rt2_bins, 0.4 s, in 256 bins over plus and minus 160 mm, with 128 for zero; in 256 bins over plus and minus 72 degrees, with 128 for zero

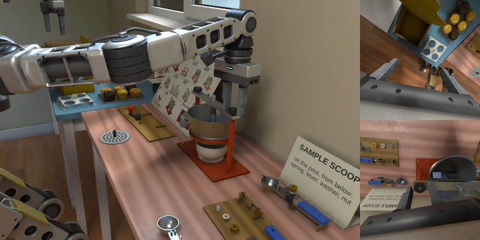R 501 -490 200, 0 0 -100, 1 100 0, 37. L 380 420 299, 0 0 -100, 16 -99 0, 110. Base. Camera -92 -1003 494, 58 71 -39, 78 -63 1

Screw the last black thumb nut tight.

0 128 128 128 128 128 212 168 128 128 128 128 128 128 0 128 128 128
